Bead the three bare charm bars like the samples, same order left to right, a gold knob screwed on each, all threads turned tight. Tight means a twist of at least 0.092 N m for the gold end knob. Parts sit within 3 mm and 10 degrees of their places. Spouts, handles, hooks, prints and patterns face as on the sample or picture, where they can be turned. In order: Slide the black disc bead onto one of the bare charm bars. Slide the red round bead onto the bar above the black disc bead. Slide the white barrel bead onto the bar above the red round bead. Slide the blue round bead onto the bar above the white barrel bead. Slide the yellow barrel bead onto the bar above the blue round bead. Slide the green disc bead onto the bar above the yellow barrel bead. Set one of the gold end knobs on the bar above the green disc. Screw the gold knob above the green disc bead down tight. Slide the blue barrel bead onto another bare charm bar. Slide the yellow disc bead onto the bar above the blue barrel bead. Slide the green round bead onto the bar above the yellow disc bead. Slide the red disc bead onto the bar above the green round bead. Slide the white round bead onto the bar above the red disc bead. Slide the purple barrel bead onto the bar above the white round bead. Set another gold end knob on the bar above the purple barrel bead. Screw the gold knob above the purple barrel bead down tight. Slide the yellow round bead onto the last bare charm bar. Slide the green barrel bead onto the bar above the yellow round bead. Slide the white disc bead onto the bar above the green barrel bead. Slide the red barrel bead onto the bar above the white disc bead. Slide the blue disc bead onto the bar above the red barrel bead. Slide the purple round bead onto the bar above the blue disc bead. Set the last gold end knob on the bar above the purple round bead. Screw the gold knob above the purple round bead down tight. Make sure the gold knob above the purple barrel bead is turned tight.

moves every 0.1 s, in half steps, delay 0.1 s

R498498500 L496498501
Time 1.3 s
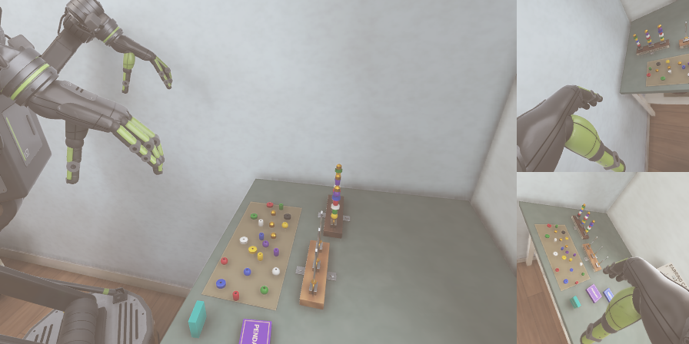C527 R445550352500600499594500535096t515488623i521606624m504606625r487607622l472604602e382555310 L422543466500600500406500466096t515512623i521394624m504394625r487393622l472396602e358502523

B501497499
R497496503 B505490497
L500498500 B511480495
B516470492
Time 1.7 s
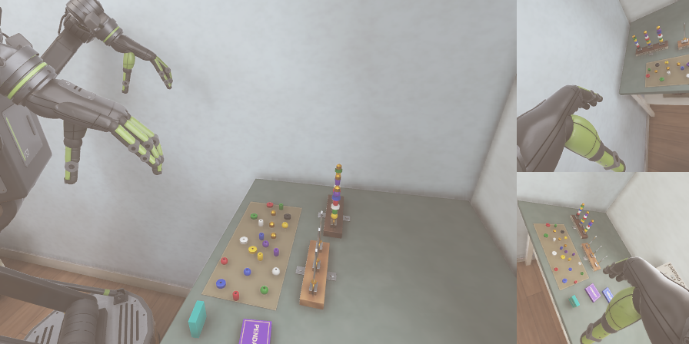C527 R447549349500600499594500534096t515488623i521606624m504606625r487607622l472604602e384555307 L424543462500600500406500467096t515512623i521394624m504394625r487393622l472396602e363502520

B520461489
B523454487
B525450486
B527447486
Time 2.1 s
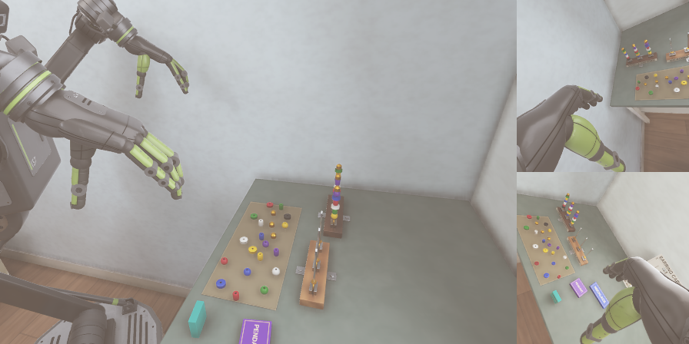C527 R461550328500600500595500531096t515488623i521606624m504606625r487607622l472604602e395555290 L442544443499600500405499470096t515512623i521394624m504394625r487393622l472396602e381502503

B527446486
B527447486
B525451486
B523456487
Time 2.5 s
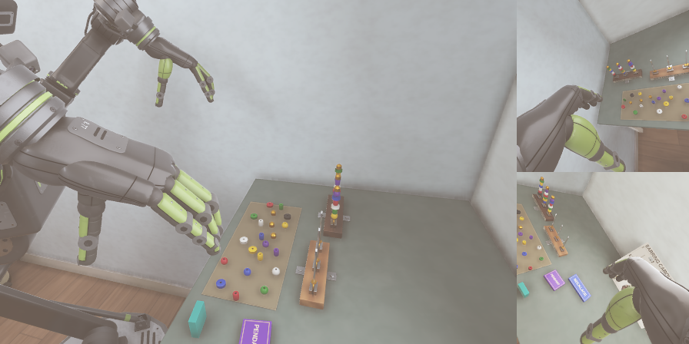C527 R475550304500600500596500527096t515488623i521606624m504606625r487607622l472604602e407555269 L462544420499600500403499474096t515512623i521394624m504394625r487393622l472396602e403502483

B519462489
B515470492
B510480495
B505490497
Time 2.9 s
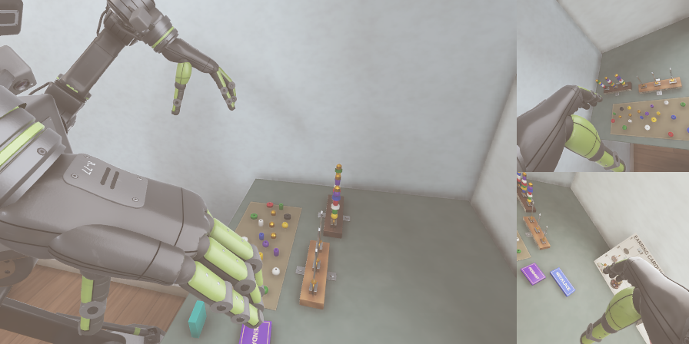C527 R483550290500600500597500524096t515488623i521606624m504606625r487607622l472604602e414554256 L473544405499600500403499477096t515512623i521394624m504394625r487393622l472396602e415502471

hold
hold
hold
hold
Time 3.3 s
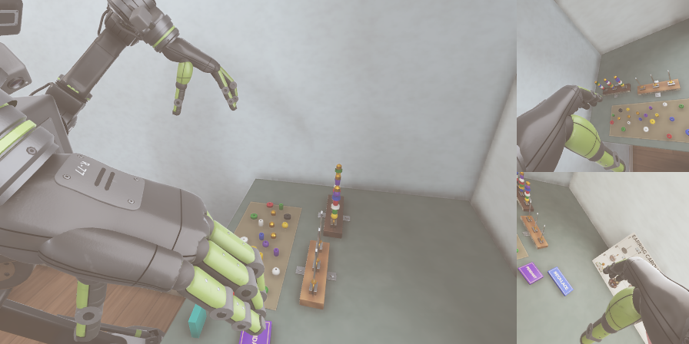C527 R482549291500600499597500524096t515488623i521606624m504606625r487607622l472604602e414554256 L472543406500600500403500477096t515512623i521394624m504394625r487393622l472396602e416502470

hold
R501500497
hold
hold
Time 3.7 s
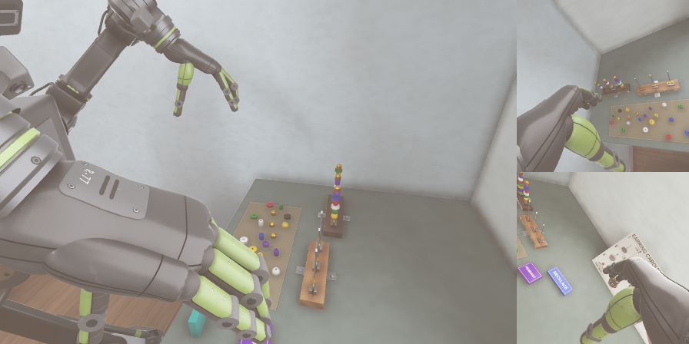C527 R483550289500600500597500524096t515488623i521606624m504606625r487607622l472604602e415555256 L473544405499600500403499477096t515512623i521394624m504394625r487393622l472396602e416502470

hold
hold
Rm500498500
Ri498500500m500481499r500489501l500498501
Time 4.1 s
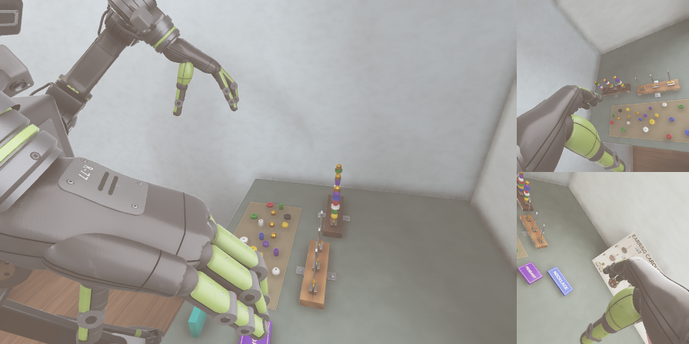C527 R483550290500600499597500524096t515488623i521606624m504606625r487607622l472604602e415555256 L473543405499600500403499477096t515512623i521394624m504394625r487393622l472396602e416502470

Ri496500500m500456485r500458494l502476507
Ri495500500m502445462r502437467l506446496
Rm502460456r503450448l507439468
Ri498500500l505462455
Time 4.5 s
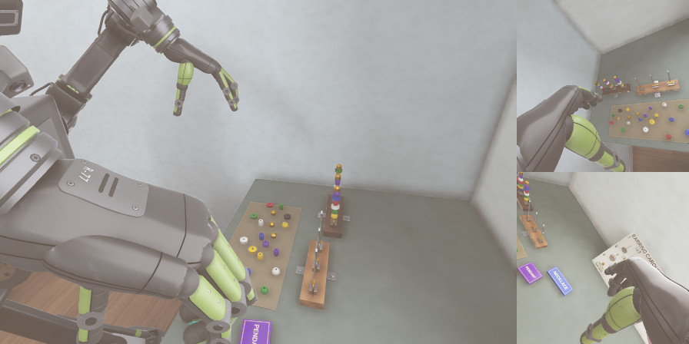C527 R483550290500600500597500524073t515488623i516605624m505548590r489543590l477549597e415555256 L473543405499600500403499477096t515512623i521394624m504394625r487393622l472396602e416502470

Rl501489465
Rm500499494l500500486
Rm500500495r500501495l501500495
Rl501501497
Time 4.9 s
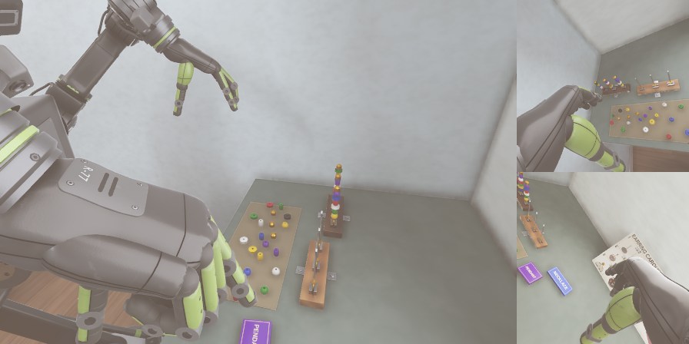C527 R483550290500600500597500524072t515488623i515605624m506543576r490540569l479538562e415555256 L473543405499600500403499477096t515512623i521394624m504394625r487393622l472396602e416502470

Rl500501497
Rl500501499e511510502
Re517516504
Re519518506
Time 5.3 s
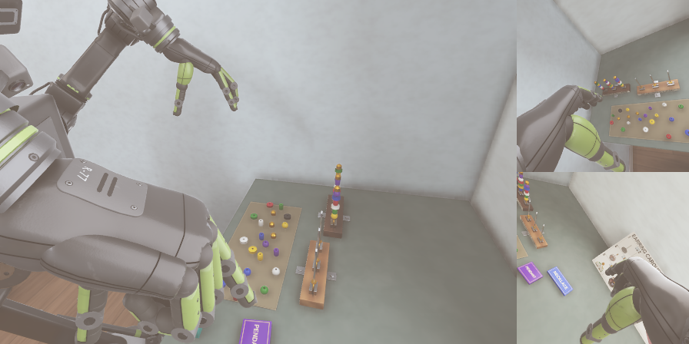C527 R483550290500600500597500524072t515488623i515606624m506544574r490540566l479539560e416556256 L473543405500600500403500477096t515512623i521394624m504394625r487393622l472396602e416502470

R499502509t500507502i500494502e515514505 L497498508
R506512534t500512501i500489501 L490486530
R513526562500498500500t500511501i500488501e504492499 L484474555
R517534584502498499500t500511500i500489500e537516514 L478466577
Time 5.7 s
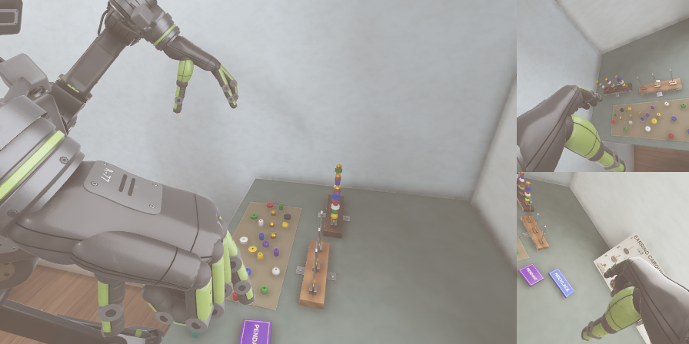C527 R484554296499600499597501524055t515499625i515594626m506544574r490540566l479539560e417556257 L471541411500600500403500477096t515512623i521394624m504394625r487393622l472396602e413502475

R521538597503498501500t500510500i500488500e566542528 L476464590
R523540600503496501500t500511500i500488500e574546538 L476462595
R522540599503496501500t500511500i500489500 L476460590
R521542595503496501500t500510500i500488500 L477464581
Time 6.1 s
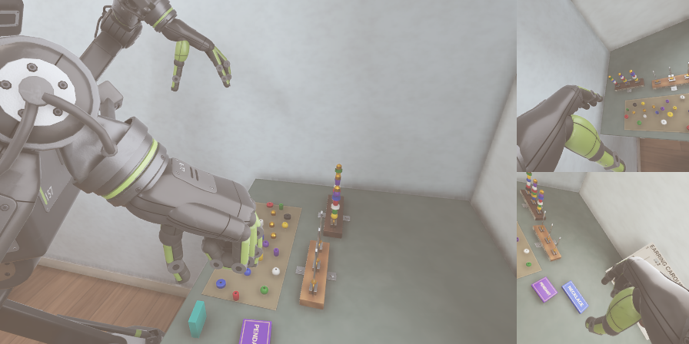C527 R490563317499600501596501527036t515511625i515580626m506544574r490540566l479539560e433565265 L467533431500600500403500477096t515512623i521394624m504394625r487393622l472396602e403506488

R521540595504496500500t500510500i500488500e552526542 L480470567
R521540595t500509500i500495500 L485478546
R521540595504496499500t500509500i500495500 L489486528
R521542595504494500500t500504499i500492499r500500499l500500499 L494494513
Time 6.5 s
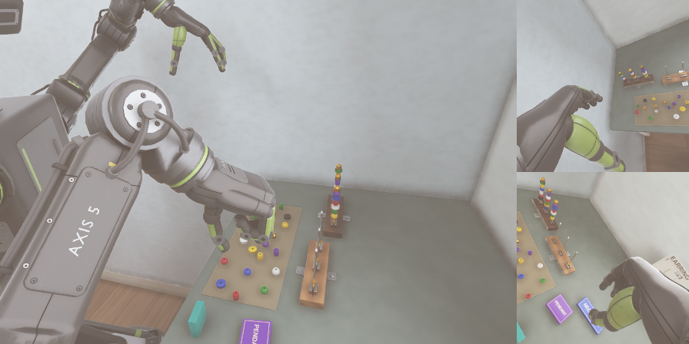C527 R495572338498600504596501529020t515523625i516570626m506543574r490540566l479539560e445571276 L464528441500600500403500477096t515512623i521394624m504394625r487393622l472396602e397508494

R521540595t501517495i502477493m500500497r500500497l500500498
R521540595504496500500t500507498i500494498m501500500r500500499l500500499
R519540595504496500500t501516496i502489496m500500498r500500498l500500498
R519542595504496500500t499493503i498513504m500500502r500500502l500500501
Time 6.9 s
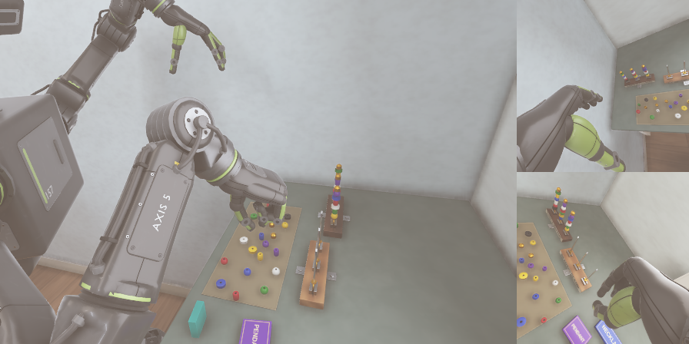C527 R500582358496600507595501532000t516535622i517556622m506543573r490540564l479539558e455578290 L464528442500600500403500477096t515512623i521394624m504394625r487393622l472396602e397508494

R521542595504496499500e530516562
R521542595504496499500i498511503e526512558
R521540595504496500500
R520542593504496500500 L498498501
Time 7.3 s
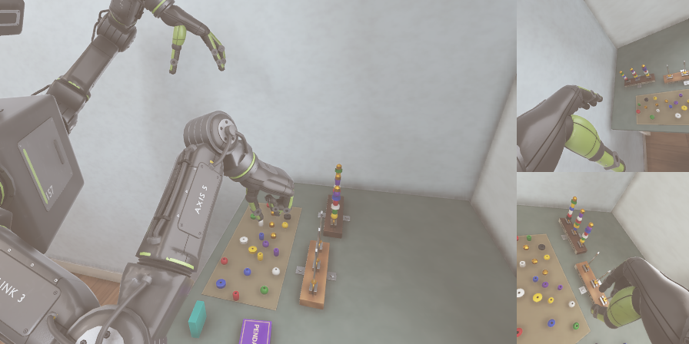C527 R505591379495599509593501535013t515527625i515566625m506543574r490540566l479539559e461581304 L464528442500600500403500477096t515512623i521394624m504394625r487393622l472396602e397508494

R522544592504496499500
R521546590504496499500
R521546590504496500500
R521548590504496500500
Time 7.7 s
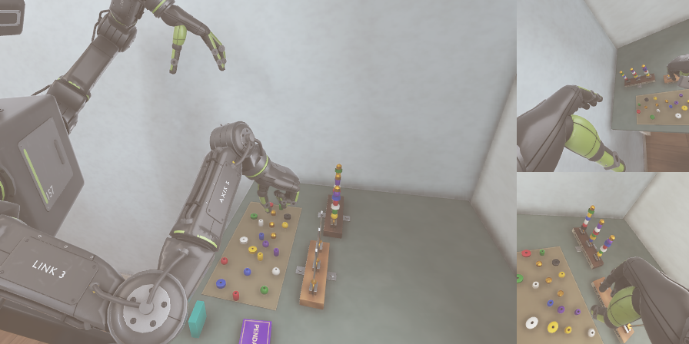C527 R510602400494599511592501538013t515527625i515567625m506543574r490540566l479539559e464585320 L464528442500600500403500477096t515512623i521394624m504394625r487393622l472396602e397508494

R521548588504496500500
R521550588
R520552587502498499500
R520552580502496499500
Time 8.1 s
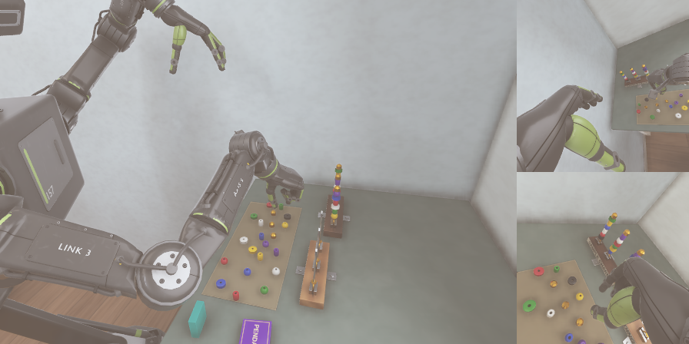C527 R515613420493599513591501541013t515527625i515567625m506543574r490540566l479539559e463587338 L464528442500600500403500477096t515512623i521394624m504394625r487393622l472396602e397508494

R519550572504498499500
R513540553
R508526533502500499500
R506512515
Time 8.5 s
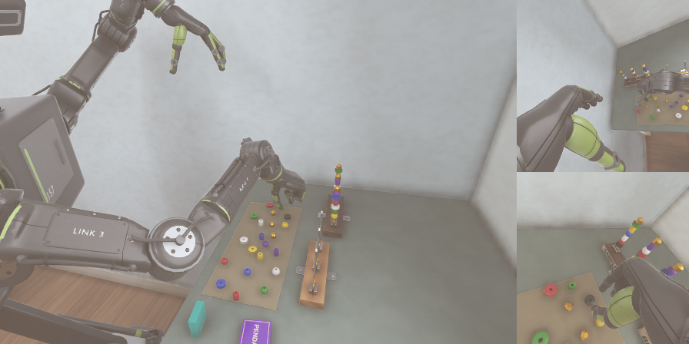C527 R518622433493599514591501542013t515527625i515567625m506543574r490540566l479539559e461588350 L464528442500600500403500477096t515512623i521394624m504394625r487393622l472396602e397508494

R502504506
hold
hold
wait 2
L497498497
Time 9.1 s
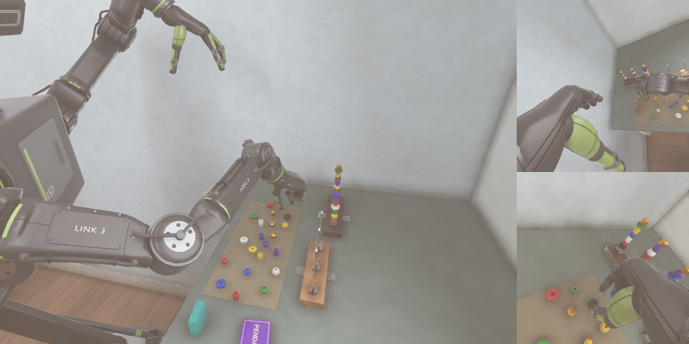C527 R518623434493599514591500542013t515527625i515567625m506543574r490540566l479539559e461587351 L464528442500600500403500477096t515512623i521394624m504394625r487393622l472396602e397508494

R498496494 L496496495
hold
hold
hold
L499498496
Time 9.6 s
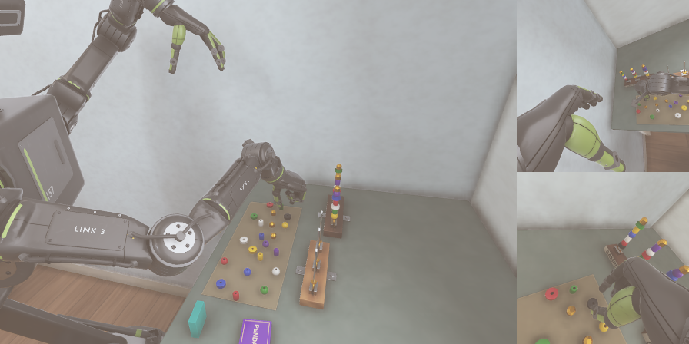C527 R518623434493599514591500542013t515527625i515567625m506543574r490540566l479539559e461588351 L464528442500600500403500477096t515512623i521394624m504394625r487393622l472396602e397508494

hold
R499502496503500501500
R499506496
R500508496
R500508496
R499508498e501498497
